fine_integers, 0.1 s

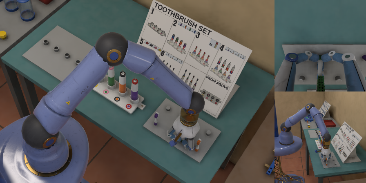R 410 -326 862, -1 0 -100, 50 87 0, 7, tips 0 -12 132, 10 6 131, -9 6 132. Base. Camera -285 -560 2186, 48 31 -82, 58 -81 4
41036,-32584,86169,-8121,-30288,-1,674,0,-1156,13193,983,593,13149,-936,590,13226,0,0,0

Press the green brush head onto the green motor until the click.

40986,-32506,86245,-8122,-30288,-2,0,0,164,12335,-583,-309,11882,806,-511,11761,2,7,0
